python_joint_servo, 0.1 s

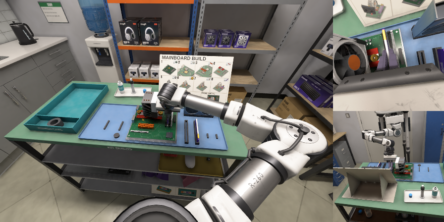R joints 75 99 -89 122 -110 72 69, 748 -128 65, 49 -13 -86, -29 -96 -2, 6. Torso joints 623. Base. Head -11 43. Camera 252 -16 540, 72 -14 -68, -20 -98 0
arm.servo_j([1.313, 1.723, -1.558, 2.122, -1.915, 1.261, 1.198])
arm.gripper.move(0.006)
torso.move(0.623)
base.move(0.000, 0.000, 0.000)
head.move(-0.197, 0.747)

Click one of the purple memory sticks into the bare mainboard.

arm.servo_j([1.311, 1.717, -1.568, 2.124, -1.927, 1.257, 1.203])
arm.gripper.move(0.000)
